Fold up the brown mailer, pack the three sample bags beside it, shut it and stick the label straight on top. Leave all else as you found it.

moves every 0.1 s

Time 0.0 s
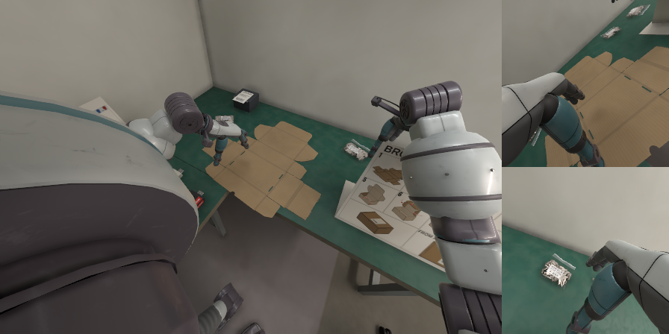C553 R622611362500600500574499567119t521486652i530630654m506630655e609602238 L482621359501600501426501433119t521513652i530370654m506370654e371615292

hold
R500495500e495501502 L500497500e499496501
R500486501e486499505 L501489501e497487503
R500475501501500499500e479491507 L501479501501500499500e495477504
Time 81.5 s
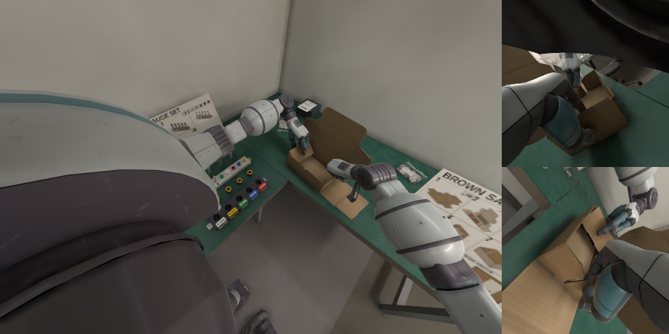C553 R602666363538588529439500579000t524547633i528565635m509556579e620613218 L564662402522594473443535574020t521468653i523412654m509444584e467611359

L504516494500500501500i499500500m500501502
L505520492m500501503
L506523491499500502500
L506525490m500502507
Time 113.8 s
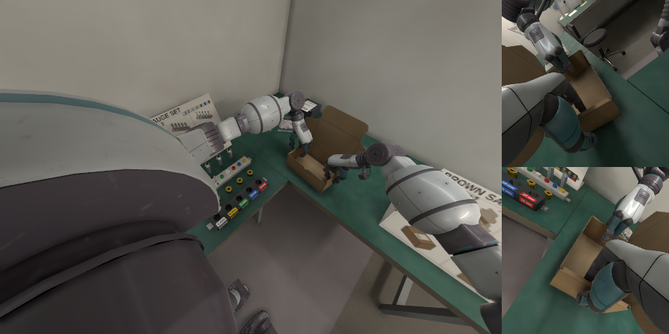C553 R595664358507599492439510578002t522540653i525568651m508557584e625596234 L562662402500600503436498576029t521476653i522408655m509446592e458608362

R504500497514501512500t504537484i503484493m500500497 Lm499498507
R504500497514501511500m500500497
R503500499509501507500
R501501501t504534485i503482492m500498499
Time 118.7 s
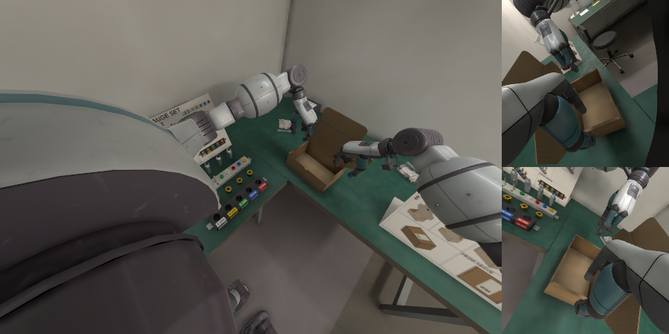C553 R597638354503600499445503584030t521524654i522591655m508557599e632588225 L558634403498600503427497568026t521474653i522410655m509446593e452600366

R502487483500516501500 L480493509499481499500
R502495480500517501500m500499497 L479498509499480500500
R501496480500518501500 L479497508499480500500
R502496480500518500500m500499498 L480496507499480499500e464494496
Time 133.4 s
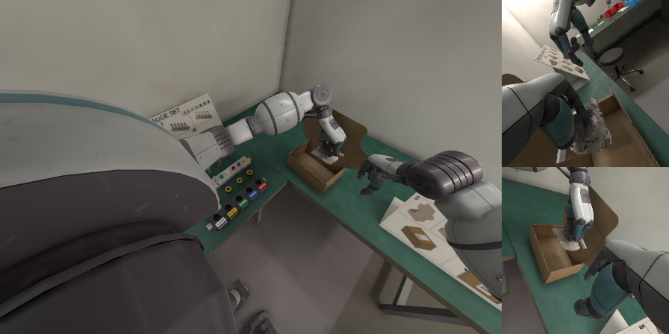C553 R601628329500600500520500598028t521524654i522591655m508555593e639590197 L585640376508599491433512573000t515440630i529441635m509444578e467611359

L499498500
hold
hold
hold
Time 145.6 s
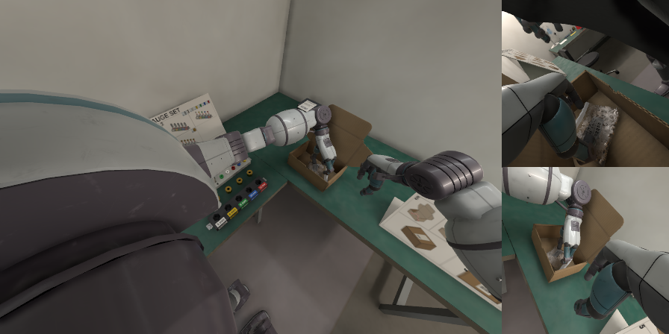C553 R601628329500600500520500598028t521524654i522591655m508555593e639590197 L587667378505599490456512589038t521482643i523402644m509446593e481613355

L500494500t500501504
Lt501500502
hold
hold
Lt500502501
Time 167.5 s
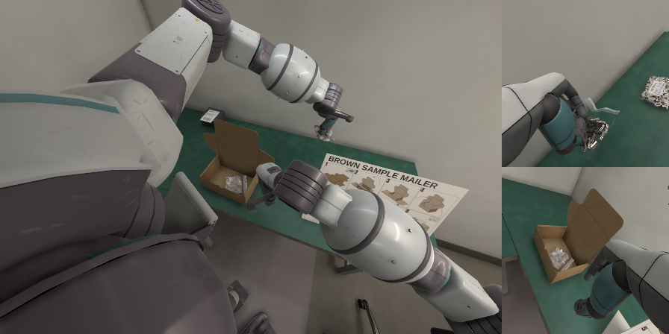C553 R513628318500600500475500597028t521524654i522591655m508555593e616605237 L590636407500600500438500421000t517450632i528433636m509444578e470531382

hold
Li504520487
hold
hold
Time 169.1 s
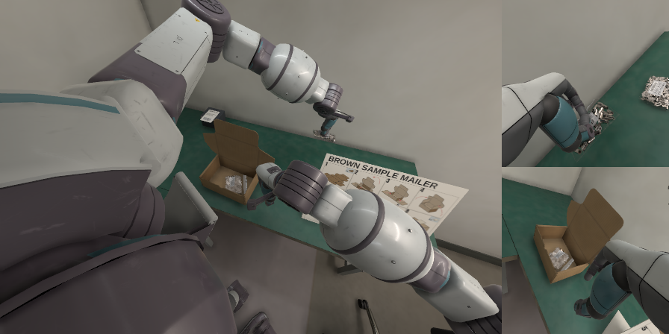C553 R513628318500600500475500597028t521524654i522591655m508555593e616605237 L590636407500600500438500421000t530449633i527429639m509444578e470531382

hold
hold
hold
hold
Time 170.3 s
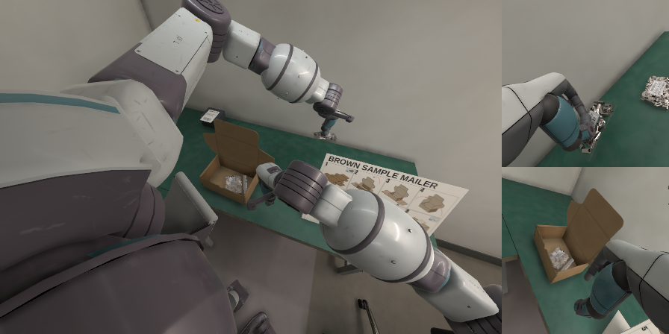C553 R513628318500600500475500597028t521524654i522591655m508555593e616605237 L590636407500600500438500421000t532448632i527429639m509444578e470531382

hold
hold
hold
hold
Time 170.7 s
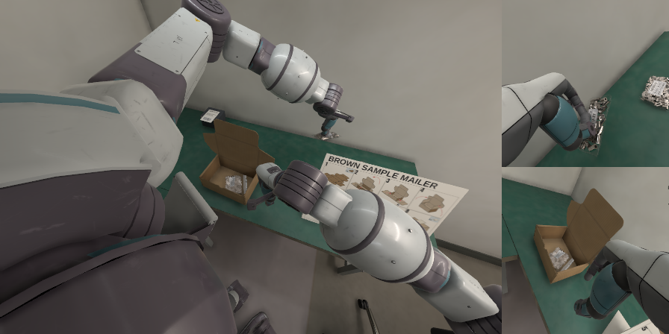C553 R513628318500600500475500597028t521524654i522591655m508555593e616605237 L590636407500600500438500421000t532446632i526428640m509444578e470531382

hold
hold
hold
hold
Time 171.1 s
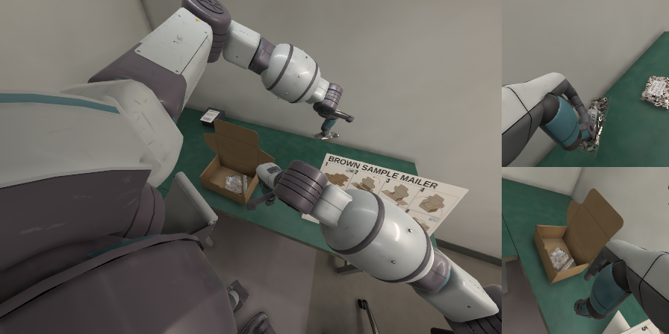C553 R513628318500600500475500597028t521524654i522591655m508555593e616605237 L590636407500600500438500421000t531446632i526429640m509444578e470531382

hold
hold
hold
hold
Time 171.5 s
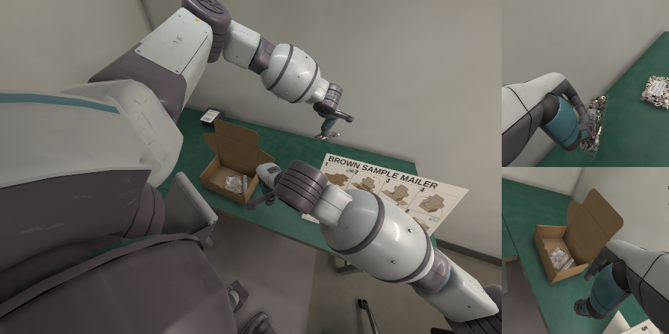C553 R513628318500600500475500597028t521524654i522591655m508555593e616605237 L590636407500600500438500421000t530446632i526429640m509444578e470531382

hold
hold
hold
L492477498500504499500
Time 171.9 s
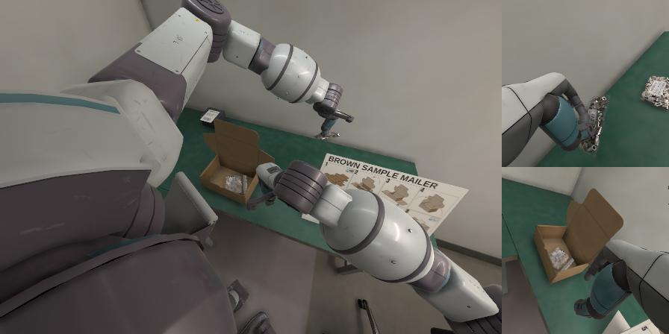C553 R513628318500600500475500597028t521524654i522591655m508555593e616605237 L590636407500600500438500422000t530446632i526429639m509444578e470531382

L484454496501508499500e467478500
L480441495501510498500e459473498
L478444493500511498500e459475496
L475448494500511499500
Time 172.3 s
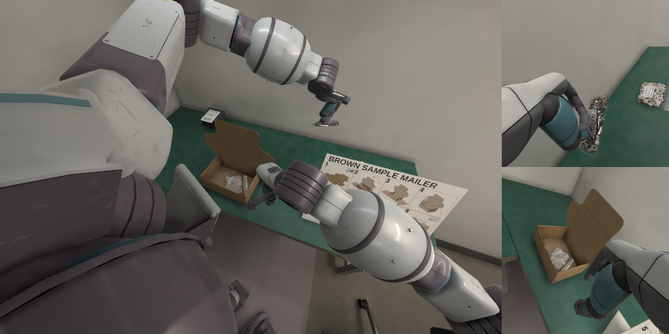C553 R513628319500600500475500597028t521524654i522591655m508555593e617605237 L584616405503600502429503430000t530446632i526429639m509444578e455522382

L472450494501511499500
L466455492500512499500e445501493
L460459491499513500500e442507491
L453465490499513500500e442509488
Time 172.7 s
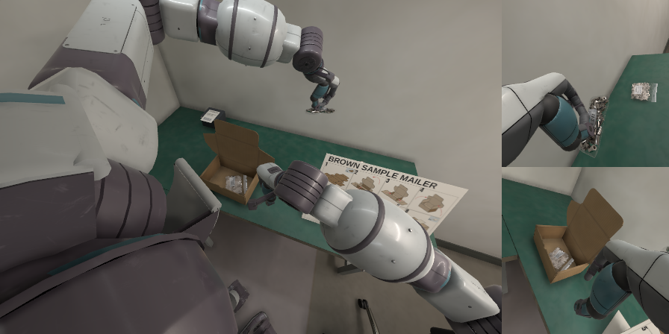C553 R513628319499600500475500597028t521524654i522591655m508555593e616605236 L567596401504600503416505445000t530446632i526429639m509444578e433521378

L450471488499512500500e441511485
L447476487499512500500e441514481
L447478487499512500500e442517478
L446480488499512500500e446520476
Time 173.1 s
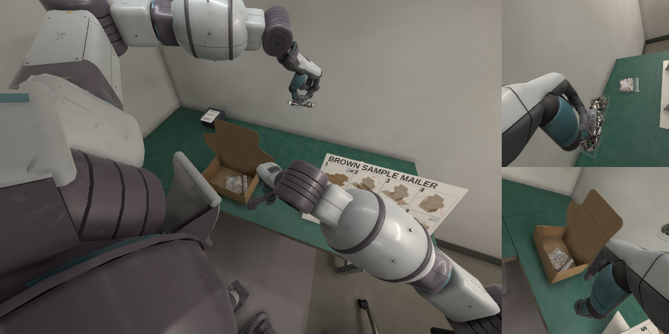C553 R513628319500600500475499597028t521524654i522591655m508555593e616605237 L546586396506600503408507460000t530446632i526429639m509444578e408526370

L446484487498512501500e448526474
L446482486498512501500
L446483486499511501500
L446486483499511501500
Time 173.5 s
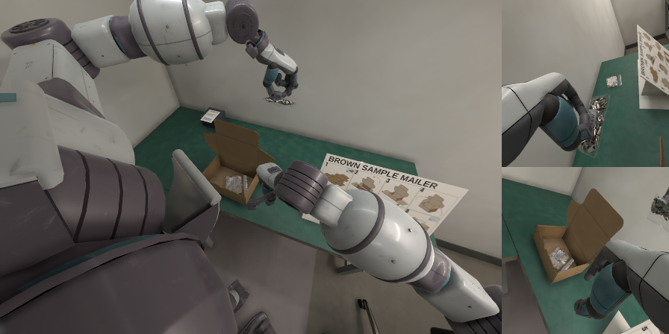C553 R513628319500600500475500597028t521524654i522591655m508555593e616605236 L526581391506600503404506474000t530446632i526429639m509444578e387538358

L446488480498511501500e462533467
L447490478498510501500e465536466
L448493476498510501500
L448495474499510501500t498482489i506525482
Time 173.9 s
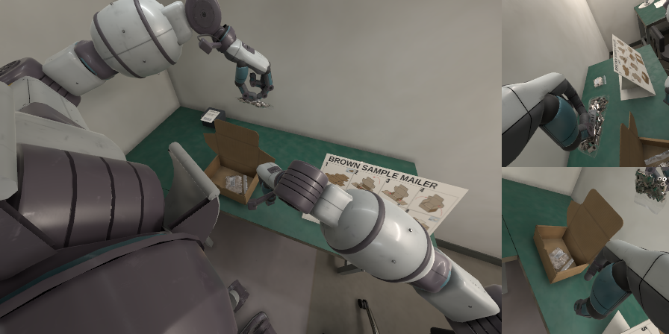C553 R513628319500600500475500597028t521524654i522591655m508555593e616605237 L504577381506600502401506488000t530446632i527430639m509444578e372553343

L449498472499509501500e473533461
L449498471499509501500e478534461
L450499471498509501500t499481487e480533460
Re500500501 L450502472498509501500t499480486i505522484e482530458
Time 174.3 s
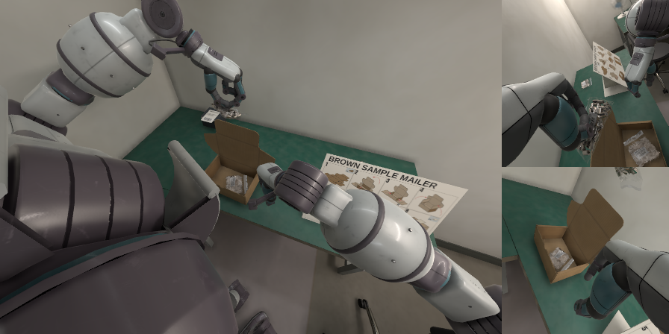C553 R514628319500600500475500597028t521524654i522591655m508555593e617605237 L481577368507600501400507503000t529447634i527434637m509444578e362568326

L452508472498508502500e484528458
Re500502501 L460523476499507503500e486525459
L471535481499507503500e488519462
L486550489499505504500e492512472
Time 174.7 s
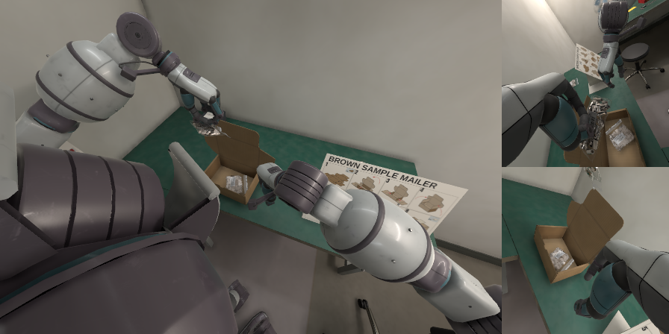C553 R513628319500600500475500597028t521524654i522591655m508555593e617605237 L465588359504600500401504512000t529447634i527434637m509444578e356579308

L498554496499503504500e495506483
L505556500500502504500e498501492
L506556501500501503500e498499494
L507556501500501503500e499500498
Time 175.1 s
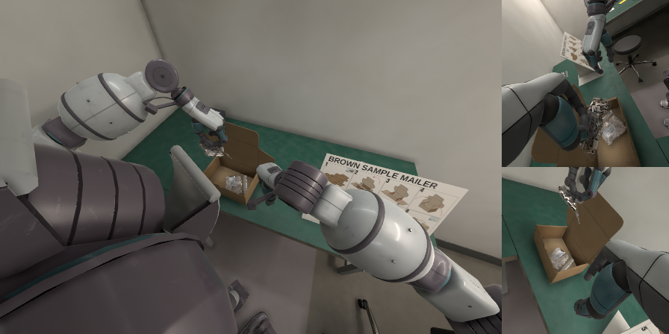C553 R513628319500600500475500597028t521524654i522591655m508555593e616605237 L467613358499600499401499515000t528447634i527434637m509444578e354580302

L508555501501500502500e500502499
L512553502501498499500e504507500
L514550503500497498500e503509500
L511530503501498498500e503507501
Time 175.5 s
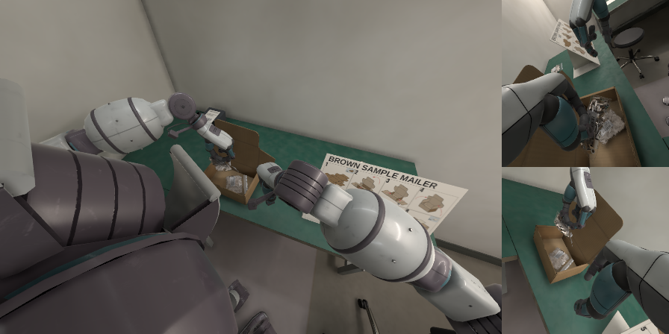C553 R513628319500600500475500597028t521524654i522591655m508555593e617605237 L472635360499600499401499513000t528447634i527434637m509444578e356582303

hold
L501498500
hold
hold
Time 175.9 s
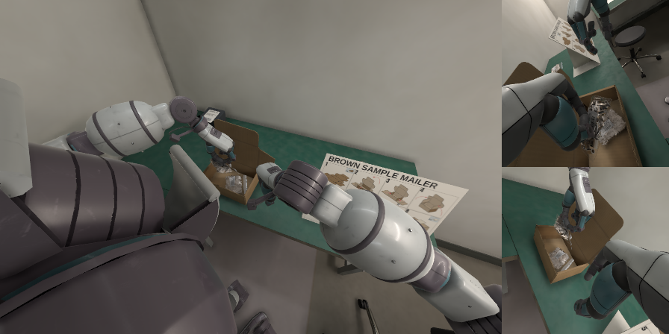C553 R513628319500600500475500597028t521524654i522591655m508555593e616605237 L472635359499600500401499513000t528447634i527434637m509444578e355583303

hold
hold
hold
hold
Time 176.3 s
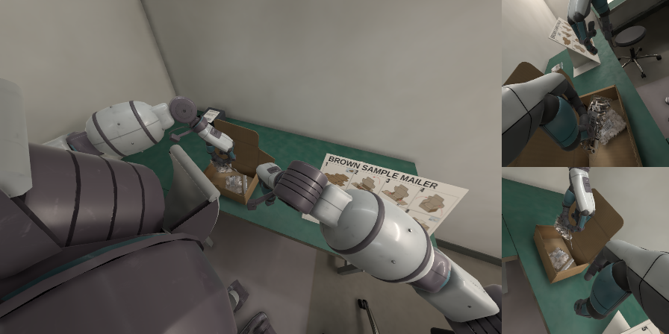C553 R513628318500600500475500597028t521524654i522591655m508555593e616605237 L472635359499600500401499513000t528447634i527434637m509444578e355583302

L499503500500495500500
L499508501500490500500
L499511501500488500500
L500511501500488500500e499507488
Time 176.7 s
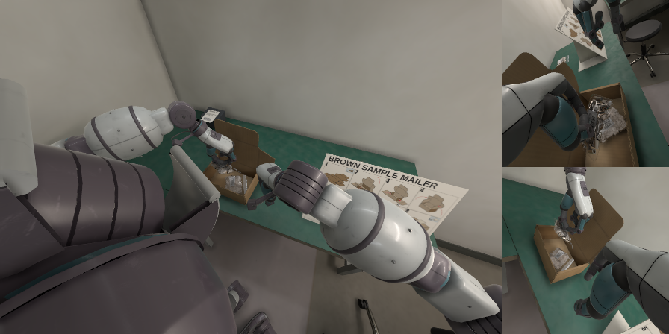C553 R513628318500600500475500597028t521524654i522591655m508555593e616605237 L472639360499600500400499499000t528447634i527434637m509444578e355584299

L500516501500489500500e500508489
L500521501500491500500e497497495
L499530500500494501500e496487504
Re500497501 L500533501501498500500e498492505
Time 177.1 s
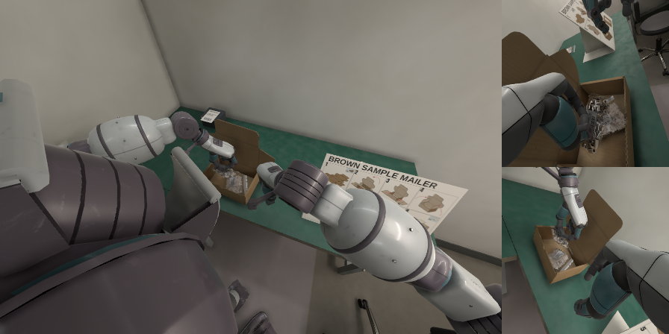C553 R513628319500600501475499597028t521524654i522591655m508555593e617605237 L472650361498600499401498488000t528447634i527434636m509444578e354583298

L499539499e502502503
L500533500e503507500
L500523499e503508499
L500512499
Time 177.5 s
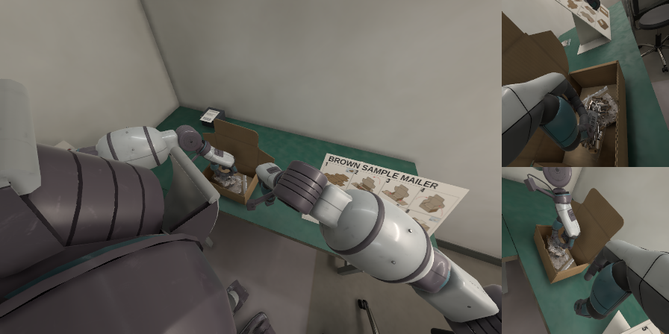C553 R512627318500600500476500597028t521524654i522591655m508555593e616605236 L471662360499600500401499488000t528447634i527434636m509444578e354584298

L500505500
L497505501e496483509
L494506503501499501500e495454530
L497506503e497433547
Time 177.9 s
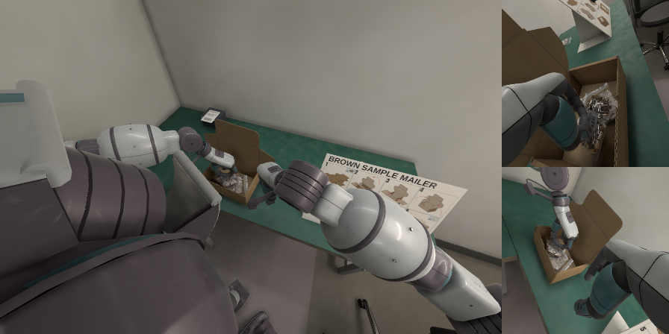C553 R513628319500600500475500597028t521524654i522591655m508555593e617604237 L471665362498600501401498487000t528447634i527434636m509444578e354577305

L502511497499500500500i505521486e506437551
L506505497499501499500t498491493i502510491m500501504e507464532
Lt496510499i499490498m500502509e504488512
Lt496524500i497476500m499501508
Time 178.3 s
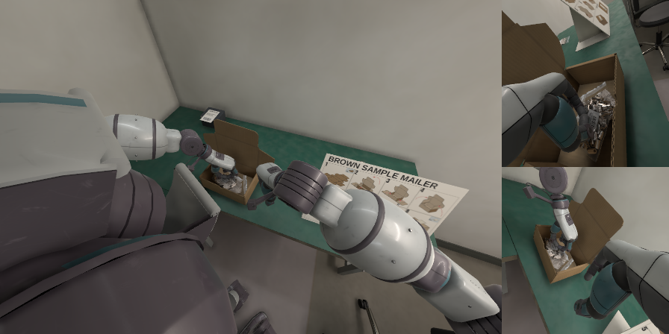C553 R513628318500600500475500597028t521524654i522591655m508555593e616605236 L471667360499600500401499488000t527451633i528431633m509446584e355560318

Lt496528501i497476500m499501510
Lt498523501i498479500m500500507
Lt499510500i499493499
Lt500502500i500499500
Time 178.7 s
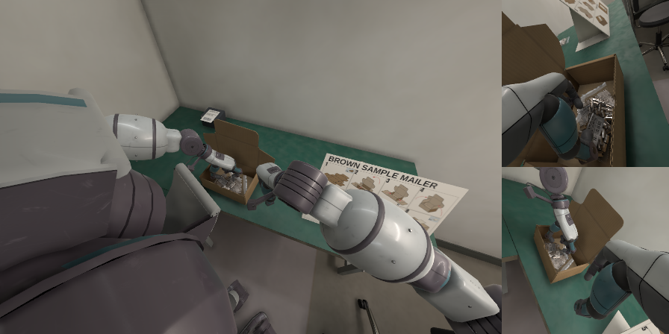C553 R513628318500600500475500597028t521524654i522591655m508555593e616605237 L472667360499600500401499488030t524477634i524407634m509446592e355560318

Lm500500501
hold
hold
hold
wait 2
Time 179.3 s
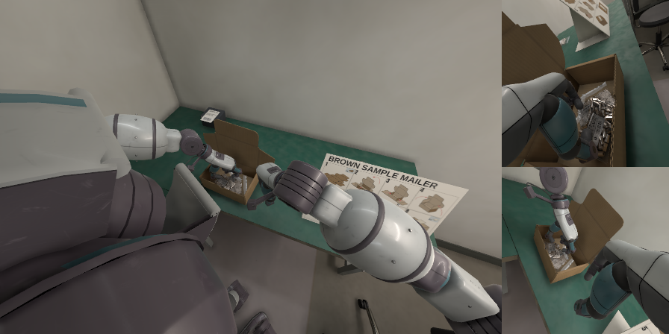C553 R513628318500600500475500597028t521524654i522591655m508555593e616605237 L472667360499600500401499488028t524476634i525408635m509446593e355560318

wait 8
Lt499502503i499497503
L500499500t499503503e500496502
L500497500e501491505
L500495500t498504506i499497506e500488505
L500495499t499501502i500499502e501491504
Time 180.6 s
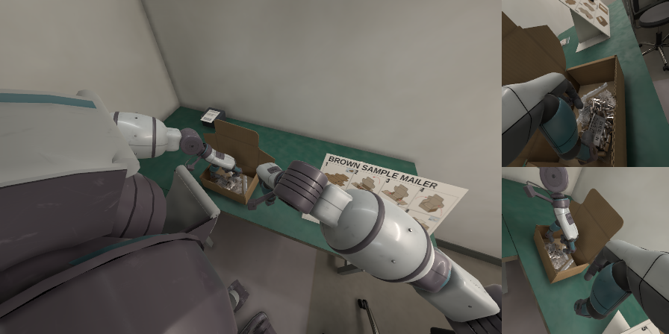C553 R513628319500600500475500597028t521524654i522591655m508555593e616605237 L472666361499600500401499488033t523479637i524405639m509446593e356557320

L500495499t499504507i499496507e501491504
L501494500t499501502i500499501e500490504
L500493500t498504507i498496507e500490503
L500492500t499503506i499497506e500493501
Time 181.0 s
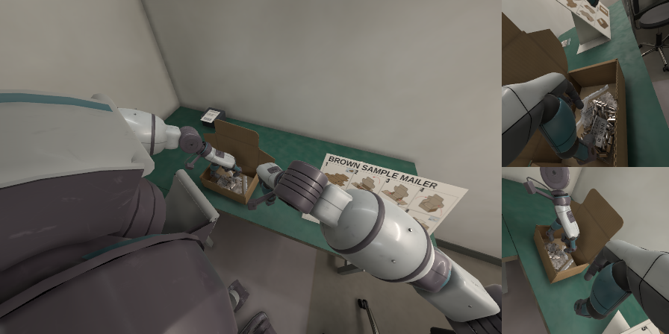C553 R513628319500600500475500597028t521524654i522591655m508555593e617605237 L472663361499600500401499488038t521482643i523402644m509446593e356553321

L500495500t500503505e499495500
Le500497501
hold
hold
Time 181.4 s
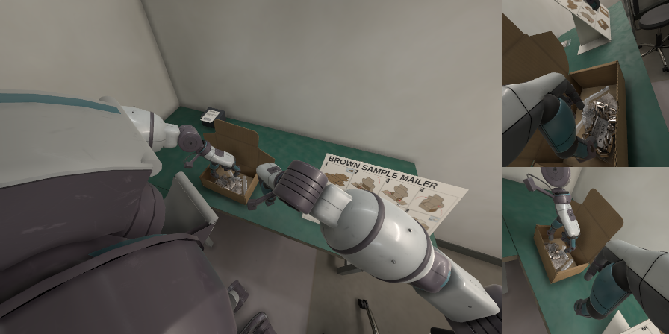C553 R513628319500600500475500597028t521524654i522591655m508555593e616605237 L472662360499600500401499488042t522485648i522399650m509446593e356552321

L499477500500501500500e496487495
L498453500500503500500t500499498i500502497e490483485
L496442498500505501500t501495490i501505491e487489477
L495443497500507501500i501505491e488497476
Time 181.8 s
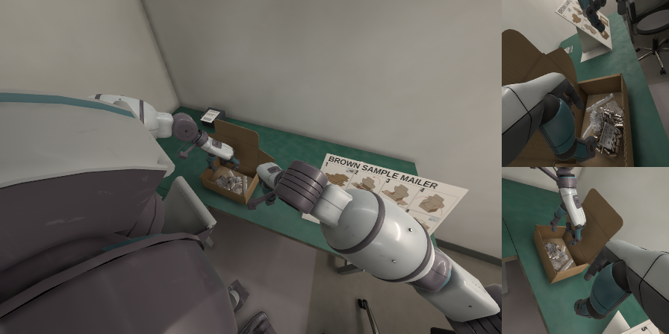C553 R513628319500600500475500597028t521524654i522591655m508555593e616605237 L471646361499600501400499492038t522483646i522402647m509446593e352547315

L493445497499508501500t502496492i502504492e491498480
L493444499499509501500t502496493i502504493e492499483
L493443499499508500500t500497500i500502500e495502485
L493444499499506500500t501491498i501508499m500500497e495502486
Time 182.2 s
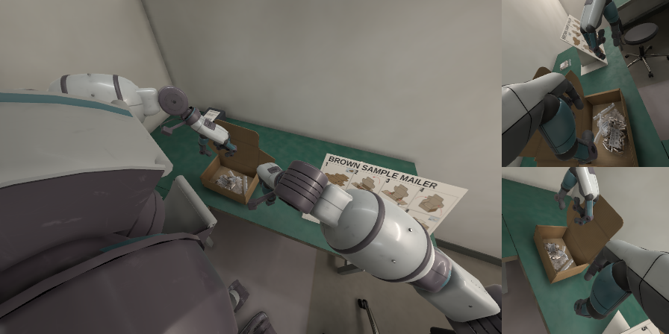C553 R513628319500600500475500597028t521524654i522591655m508555593e617605237 L468623359498600501400498503030t524477636i524407637m509446593e349547306

L494443499499503498500t500499498i500501498m499500500e496503487
L495443500499502497500t500498500i500502498m500500499e496504489
L497444501499502497500t501495499i501505497m500500497e499505496
L502446504498501497500t500501498i500499499m500500501e503503506
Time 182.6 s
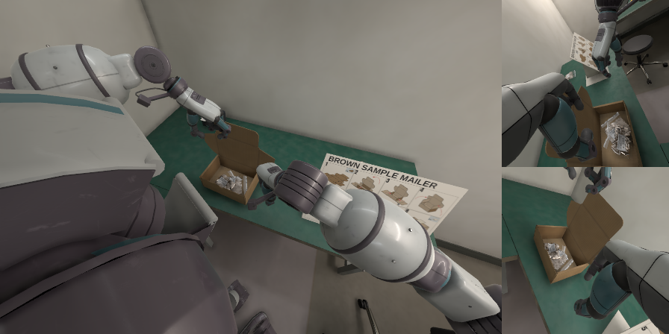C553 R513628319500600500475500597028t521524654i522591655m508555593e616605237 L466599359502600501400502508024t524473636i525411636m509446591e347549302

L516453511498501498500e508499524
L531463517499501498500e516495541
L543478522499500499500i500498500e523491552
L549491525e529489556
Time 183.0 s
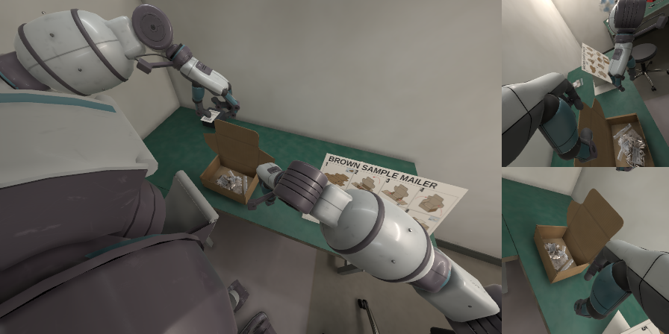C553 R513628319500600500475500597028t521524654i522591655m508555593e617605237 L474583364505600500400505508026t524474633i525409635m508446593e353547316

L551499525500499500500e531489554
L552500525e533489551
L551500525e538490550
L552501524501499500500
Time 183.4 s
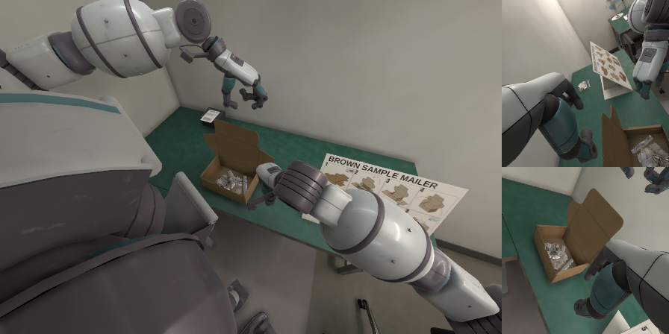C553 R513628319500600500475500597028t521524654i522591655m508555593e616605237 L498582376505600499400505507027t524475633i525409635m508446593e367543339

L553501522
L554505519
L555505516
L555506512
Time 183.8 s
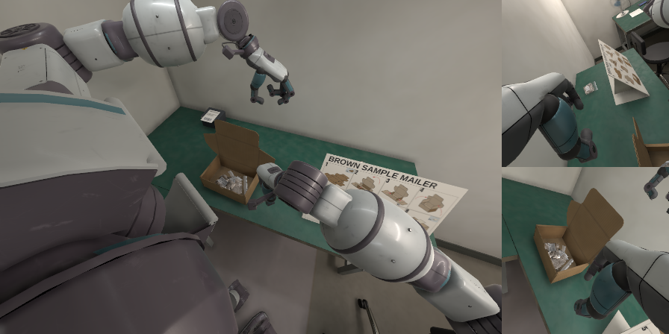C553 R513628319500600500475500597028t521524654i522591655m508555593e617605237 L518583384504600499400504507027t524475633i525409635m508446593e386539357

L556509507
L556511503501500500500
L556511501501501500500
L556512499501501500500
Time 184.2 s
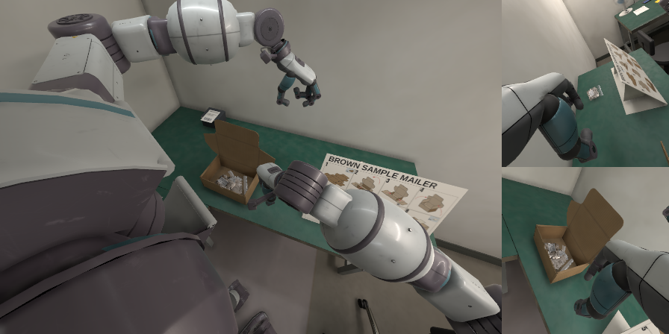C553 R513628319500600500475500597028t521524654i522591655m508555593e617605237 L544587387504600499400504507027t524475633i525409635m508446593e406537370

L556513498501501500500e552496522
L556513497501501500500e552495519
L556512498502501500500e555497517
L556511498501501500500e555499514
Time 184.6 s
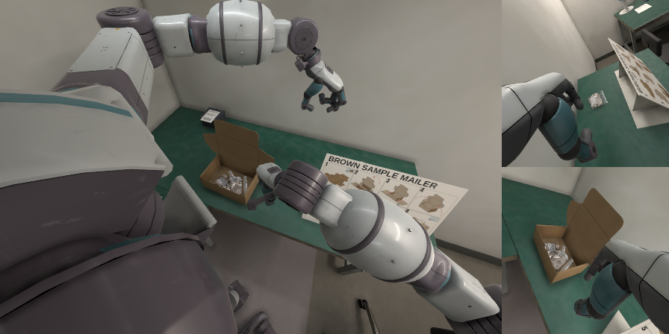C553 R513628319500600500475500597028t521524654i522591655m508555593e616605237 L567592386503600499400503509027t524475633i525409635m508446593e428536379

L555513497501501500500
L556511498501501500500
L556512498
L556514498501501500500e557502502
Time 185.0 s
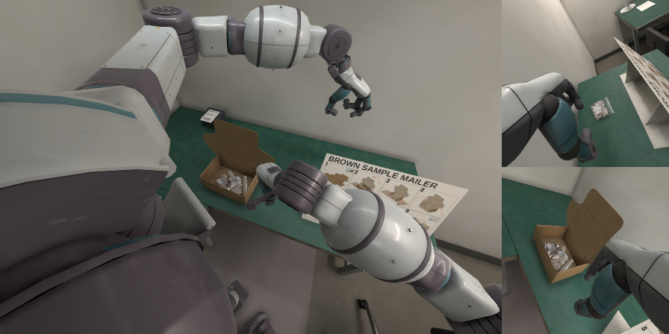C553 R513628318500600500475500597028t521524654i522591655m508555593e616605237 L588596385501600499401502511027t524475633i525409635m508446593e452537383

L556514498
L555514498502501500500
L553521498
L551525498501501500500e553511492
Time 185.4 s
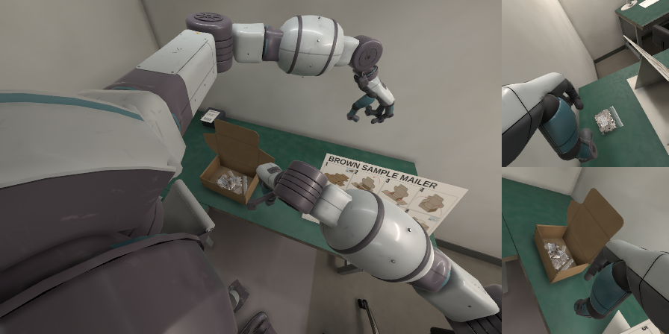C553 R513628319500600500475500597028t521524654i522591655m508555593e616605237 L614603385500600499401500512027t524475633i525409635m508446593e476540382

L545533499e548514490
L539540499e542520489
L531546499e535525489
L525551499501501499500e530527489
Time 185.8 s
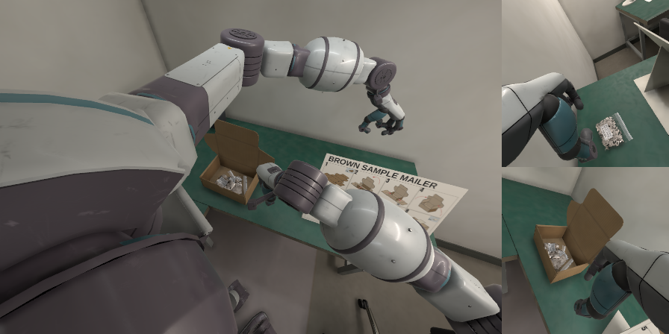C553 R513628319500600500475500597028t521524654i522591655m508555593e616605237 L630617384500600499401500513027t524475633i525409635m508446593e495548378

L519554500
L516555500
L515555500
L514552500e521528485
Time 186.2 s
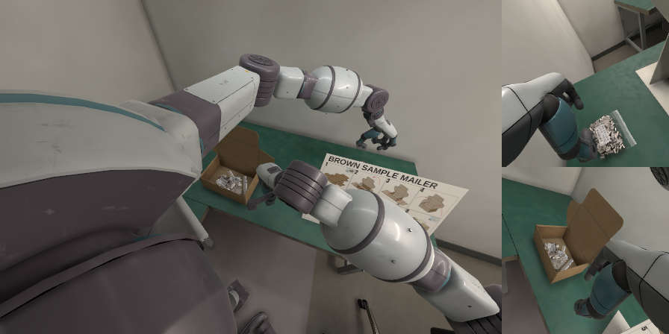C553 R513628319500600500475500597028t521524654i522591655m508555593e616605237 L639641384500600499401500514027t524475633i525409635m508446593e506561372

L508534500
L503513501
L499501501
hold
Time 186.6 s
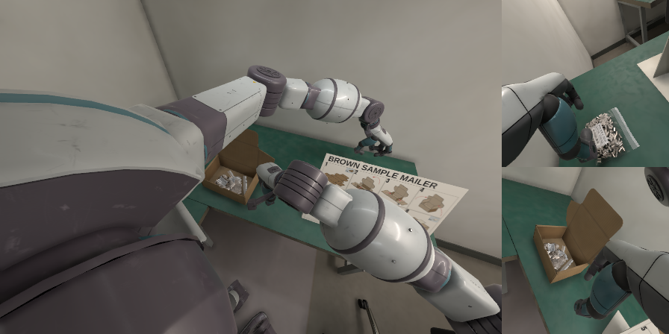C553 R513628319500600500475500597028t521524654i522591655m508555593e616605237 L641650384500600500401500514027t524475633i525409635m508446593e509565369

hold
hold
hold
hold
